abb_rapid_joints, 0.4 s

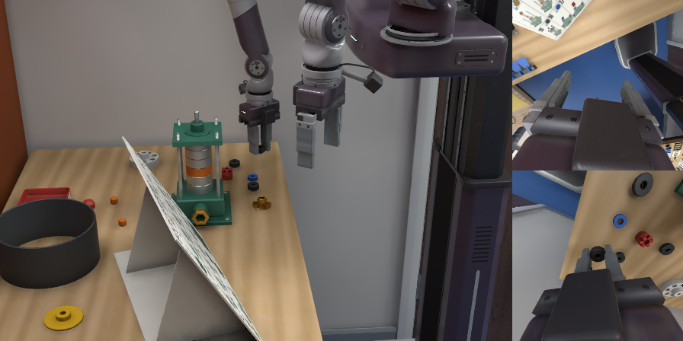R joints 13 70 36 89 -1 -14 -136, 313 -249 63, 0 0 -100, 84 54 0, 28. L joints 36 20 29 128 2 3 -72, 259 332 315, 0 0 -100, -57 -82 0, 94. Torso joints 936. Base. Camera 466 1516 855, -7 -90 -44, -100 8 -1
T_ROB_R: MoveAbsJ [13.5,70.0,35.6,88.8,-0.5,-14.1,-135.5], vmax, fine, tool0;
T_ROB_R: g_MoveTo 27.6;
T_ROB_L: MoveAbsJ [36.0,19.5,29.2,128.3,1.9,2.8,-72.5], vmax, fine, tool0;
T_ROB_L: g_MoveTo 94.0;
Set_torso [935.6];
Set_base [0.0,0.0,0.0];

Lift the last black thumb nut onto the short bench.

T_ROB_R: MoveAbsJ [15.2,79.3,34.3,80.2,1.1,-13.9,-131.0], vmax, fine, tool0;
T_ROB_R: g_MoveTo 0.0;
T_ROB_L: MoveAbsJ [36.0,19.6,29.2,128.3,1.6,2.7,-72.1], vmax, fine, tool0;
Set_base [0.1,0.0,0.0];
